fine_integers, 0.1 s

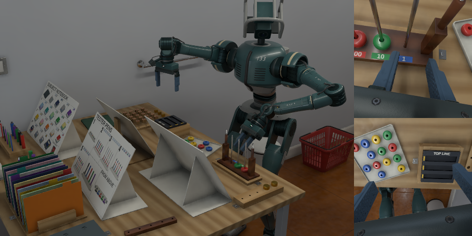R 544 -201 306, -1 0 -100, 0 -100 0, 110. L 492 194 87, 67 -26 -70, -36 -93 0, 40. Base. Camera 2068 1184 994, -70 -61 -38, -65 76 -1
54380,-20133,30616,-31392,-2,93,11000,49175,19387,8676,27255,-5014,11434,3984,0,0,0

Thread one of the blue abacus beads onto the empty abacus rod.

54398,-20157,30599,-31392,-2,91,11000,48049,14383,9646,26711,-6234,11184,4070,2,-1,0
